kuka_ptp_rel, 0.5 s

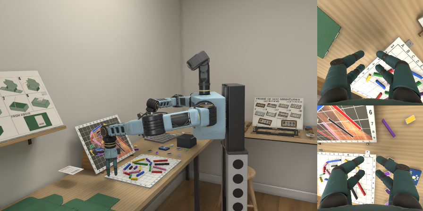R joints 75 68 -75 129 -109 81 -4, 446 -210 148, 33 8 -94, -38 -90 -21, 25, tips 19 -20 131, 19 21 131, -19 20 131, -19 -21 131. L joints 90 35 -102 75 -87 78 -35, 559 203 68, 0 0 -100, 27 -96 0, 25, tips 19 21 131, 19 -21 131, -19 -21 131, -19 21 131. Torso joints 653. Base. Camera 211 1357 585, 8 -99 -15, -100 -7 -4

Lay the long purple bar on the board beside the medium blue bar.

R: PTP_REL {A1 -6.84, A2 3.29, A3 -3.85, A4 -16.10, A5 -4.58, A6 -20.24, A7 -41.96}
L: GRIP(25.4)
